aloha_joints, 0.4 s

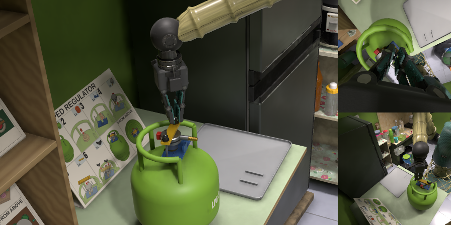R joints 149 7 33 87 158 71 83, 752 -9 357, -1 1 -100, -76 -65 0, 12. Torso joints 493. Camera 131 1133 1167, 41 -74 -53, -89 -45 -7
[2.605, 0.118, 0.578, 1.511, 2.762, 1.246, 1.454, 0.11, 0.493]

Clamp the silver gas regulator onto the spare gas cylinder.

[2.627, 0.083, 0.535, 1.509, 2.805, 1.241, 1.562, 0.40, 0.492]
